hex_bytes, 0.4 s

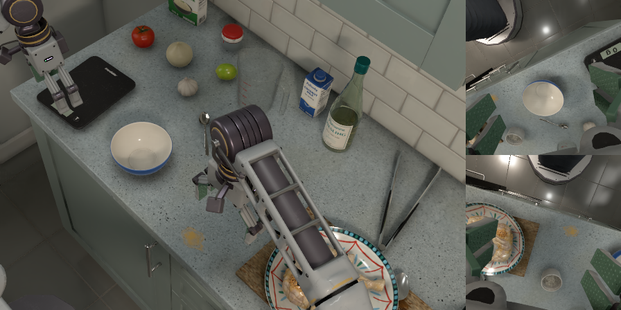R 63 955 572, 0 100 0, -71 0 70, 112. L -299 988 873, 16 98 -7, -56 15 82, 112. Camera 1262, 6 80 59, 100 -7 0

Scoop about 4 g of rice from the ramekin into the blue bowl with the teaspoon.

8008018008008008000007057C19ED8628279ED000
